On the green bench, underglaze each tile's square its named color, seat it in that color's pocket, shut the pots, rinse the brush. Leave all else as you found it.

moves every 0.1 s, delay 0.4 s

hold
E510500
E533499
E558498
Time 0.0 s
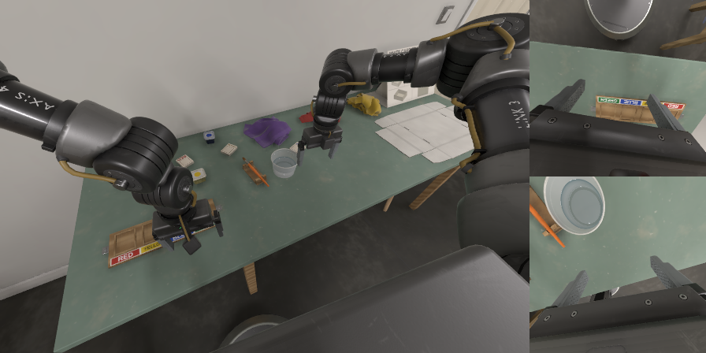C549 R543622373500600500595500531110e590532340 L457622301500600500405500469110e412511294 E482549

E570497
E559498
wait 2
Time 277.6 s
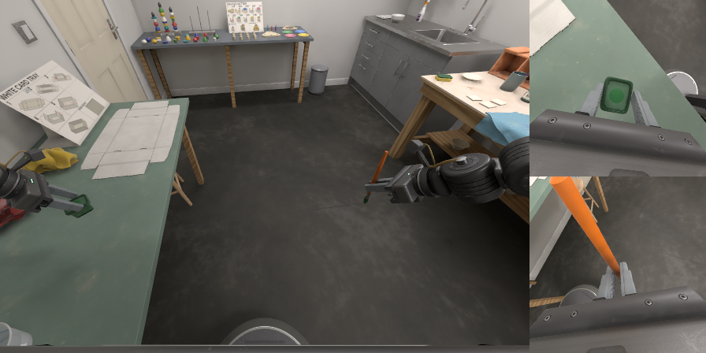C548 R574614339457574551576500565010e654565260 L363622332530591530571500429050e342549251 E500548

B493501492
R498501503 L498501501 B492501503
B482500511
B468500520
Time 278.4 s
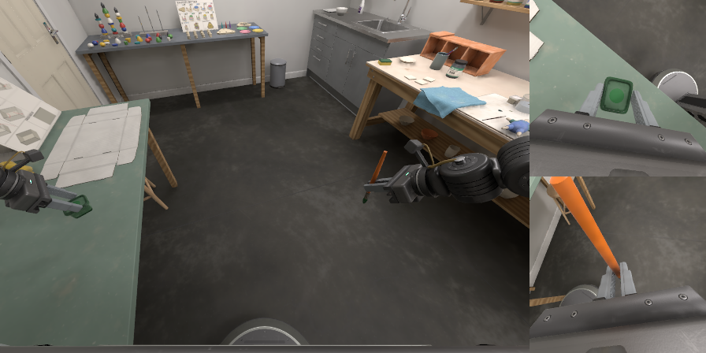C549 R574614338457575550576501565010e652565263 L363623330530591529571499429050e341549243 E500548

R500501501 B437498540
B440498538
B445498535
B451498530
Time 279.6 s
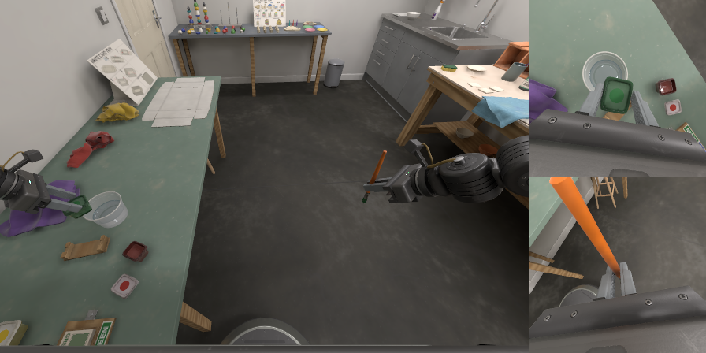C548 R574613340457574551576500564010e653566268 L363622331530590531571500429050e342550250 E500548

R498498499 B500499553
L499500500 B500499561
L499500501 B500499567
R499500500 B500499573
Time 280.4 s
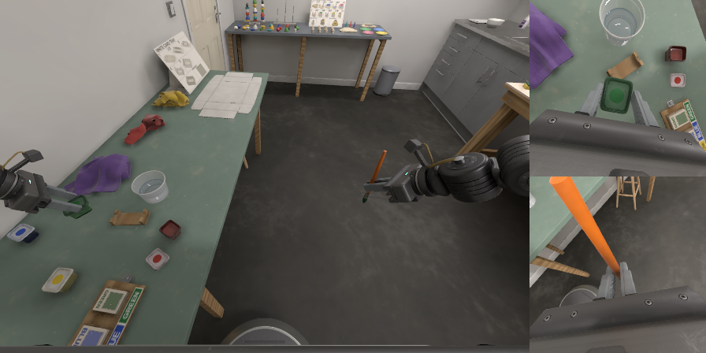C548 R574614339457574551576500565010e651566271 L362623331530591530571500429050e340550244 E500548

B501499577
B500499572
B500499568
B500499560
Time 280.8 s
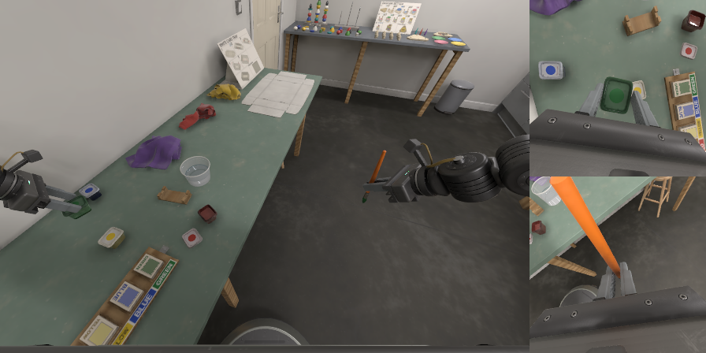C548 R574613340457574551576500565010e651566272 L362623331530591530571500430050e341550244 E500548

B501499552
L502500501 B501499544
R502500500 B501499534
B500499524
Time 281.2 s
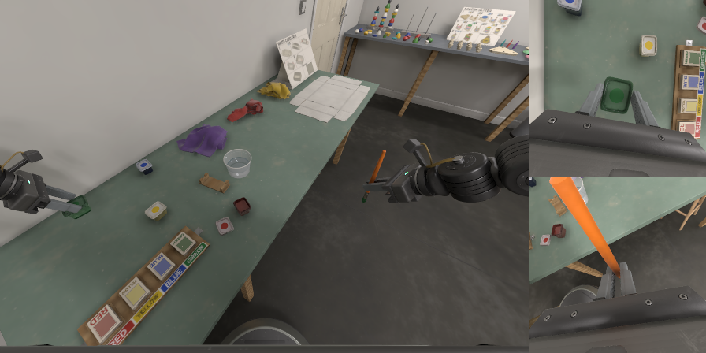C548 R574614340457574551576500565010e652566271 L362623331530591530571500430050e341550246 E500548

L501499500 B500499513
R501500498 L501499501500501500500
hold
hold
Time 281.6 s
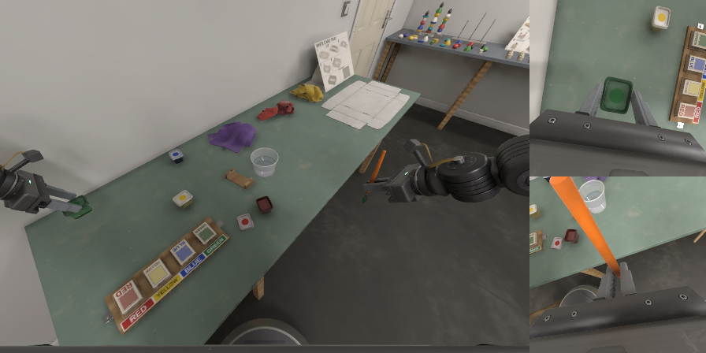C548 R574614340457574551576500565010e652566268 L363623331530591530571500430050e341550248 E500548

hold
L500499499
hold
hold
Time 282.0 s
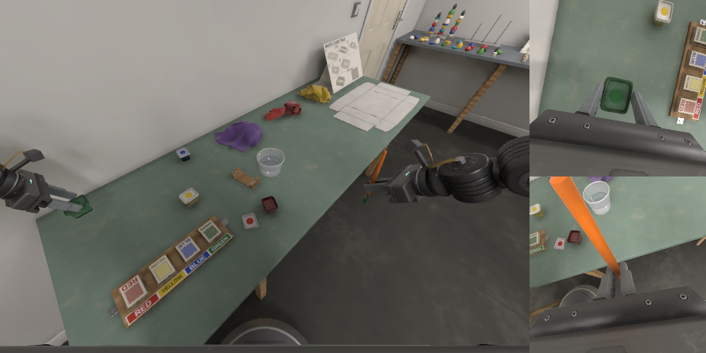C548 R574614339457574551576500564010e653566267 L363623331530591530571500429050e342550250 E500548

hold
hold
hold
hold
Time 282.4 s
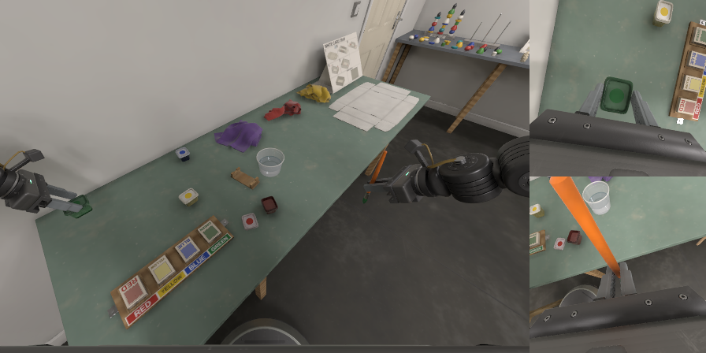C548 R574614339457574551576500565010e653566267 L363622331530591530571499429050e342550250 E500548

hold
L500502500
L502515501
L503530503
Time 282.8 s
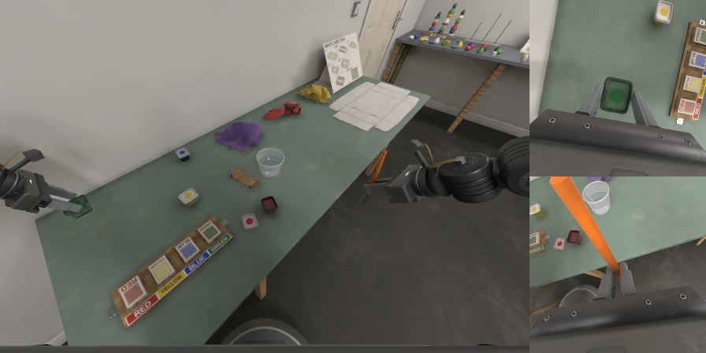C548 R574614339457574551576500565010e653566267 L363622331530591529571499429050e342550250 E500548

L504543503
L504549503
L503546502
L501537501
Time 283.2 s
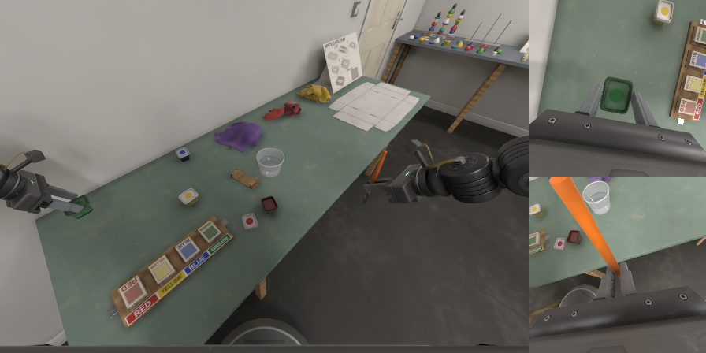C548 R574614339457574551576500565010e653566267 L363626331530591529571499429050e342550251 E500548

L500526499
L500518499
L500509499
L500503500500500500520
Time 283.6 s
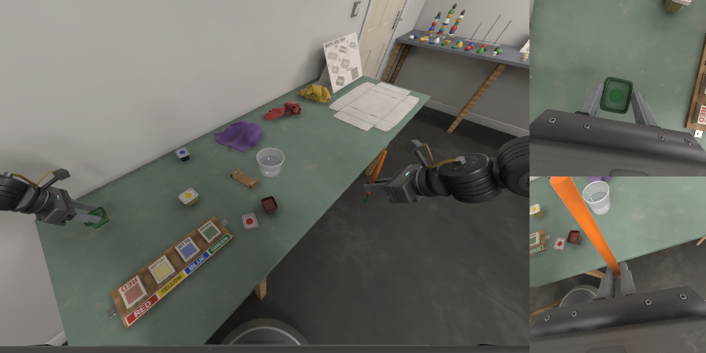C548 R574614339457574551576500565010e653566267 L365645333530591529571499429050e343554256 E500548

hold
hold
hold
hold
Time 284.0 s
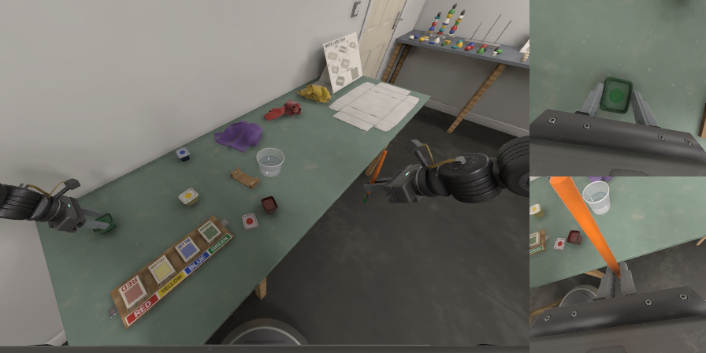C548 R574614339457574551576500565010e653566267 L365651333530591529571499429050e344555258 E500548

hold
hold
hold
hold
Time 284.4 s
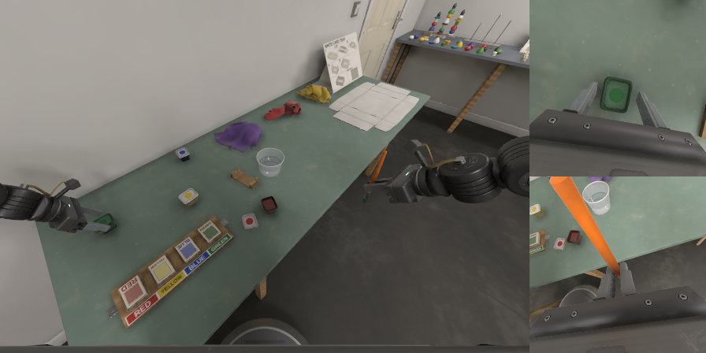C548 R574614339457574551576500565010e653566267 L365651333530591529571499429070e344555258 E500548

hold
hold
hold
hold
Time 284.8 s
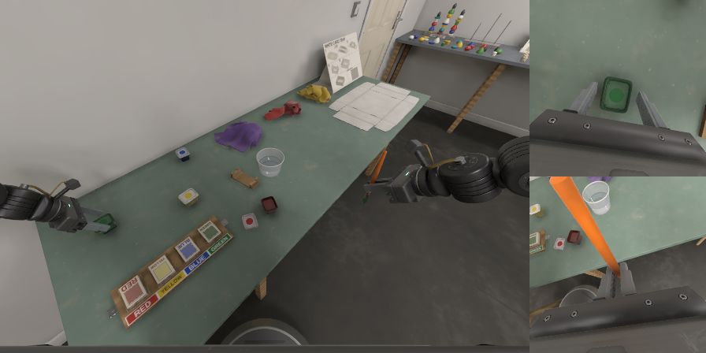C548 R574614339457574551576500565010e653566267 L365651333530591529571499429070e344555258 E500548

hold
hold
hold
hold
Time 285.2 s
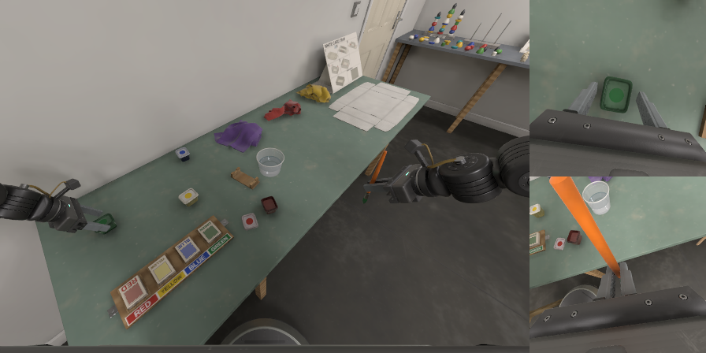C548 R574614339457574551576500565010e653566267 L365651333530591529571499429070e344555258 E500548

L499487499
L502474499500500500514
L516472499500502500500
L533479500500504500500
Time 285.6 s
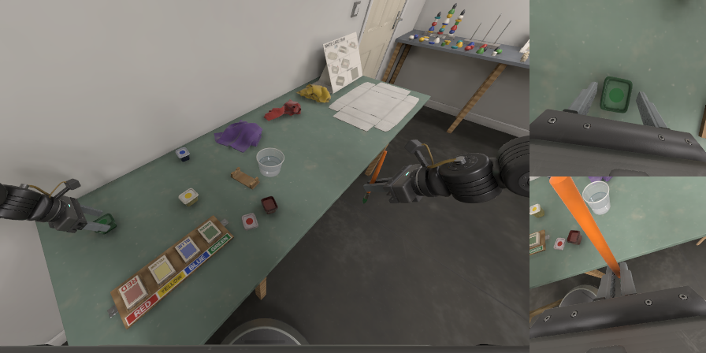C548 R574614339457574551576500565010e653566267 L365651333530591529571499429070e344555258 E500548

L549489501500505500500
L559497503500506500500
L563501503500507500500
L565501503500508500500
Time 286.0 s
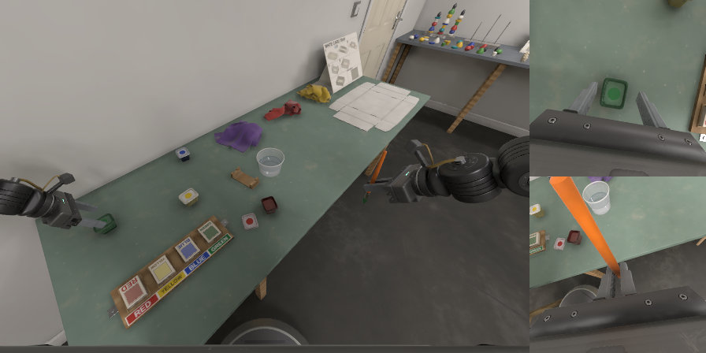C548 R574613339457574551576500565010e653566267 L369643332531591529569499428078e343553256 E500548

L565501502500508500500e514498536
L564501502500507500500e518497540
L564501502500507499500e520498541
L564501502500507499500e524500543
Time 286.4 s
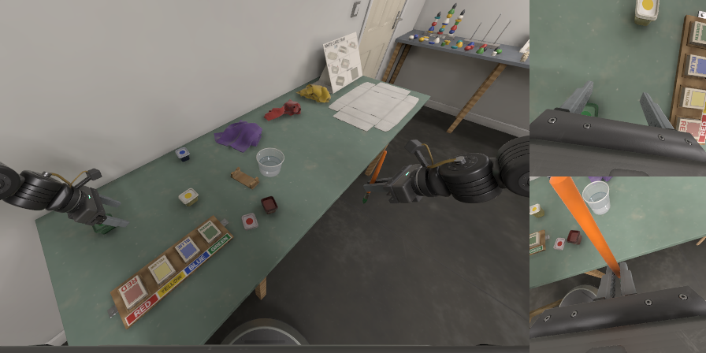C548 R574614339457574551576500564010e653566267 L392641333533591526563500422084e346553265 E500548

L564501502500507500500e528501545
L564500502501507500500e533501546
L565501502500507500500
L564501502500507500500
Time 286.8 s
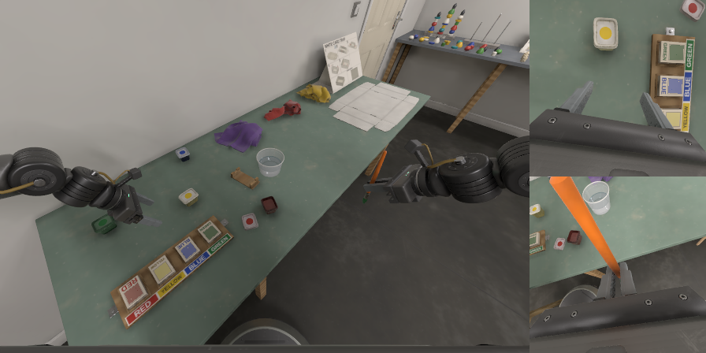C548 R574614339457574551576500564010e653566267 L418642334535591523555500416084e354552282 E500548

L564500502500508500500
L564500502500508499500e549502539
L563501502500507499500e550502536
L561501502500506500500e552501533
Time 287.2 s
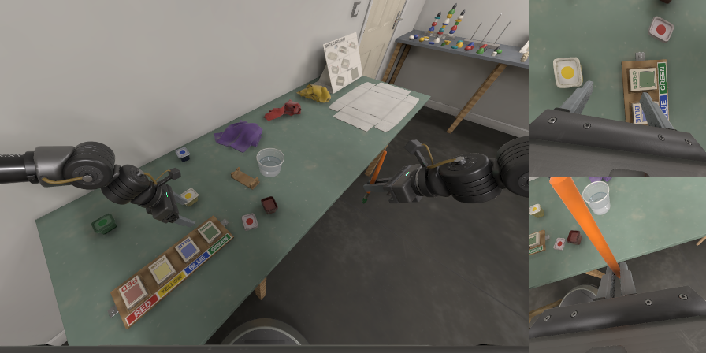C548 R574614339457574551576500564010e653566267 L444642335537591519546500411084e369553301 E500548

L552500501500506500500
L541499502501505500500
L523500501
hold
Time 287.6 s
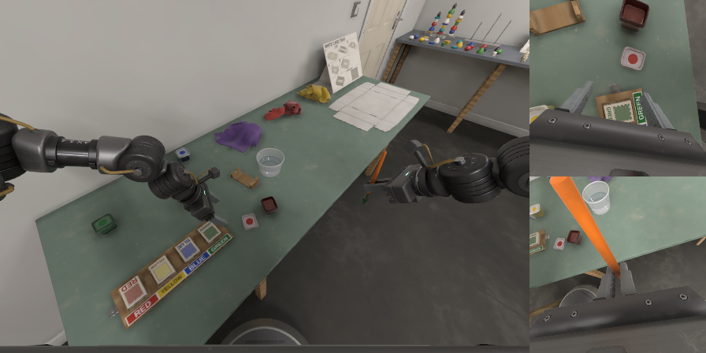C548 R574614339457574551576500564010e653566267 L470643336539591515537500407084e390554316 E500548

hold
hold
hold
hold
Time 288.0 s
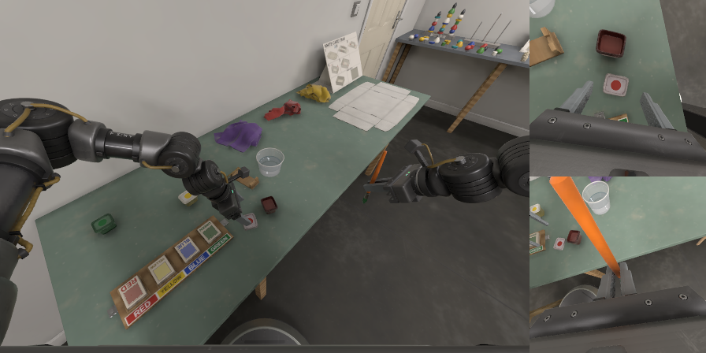C548 R574614339457574551576500565010e652566267 L484643336539591514532500405084e400555321 E500548

hold
hold
hold
hold
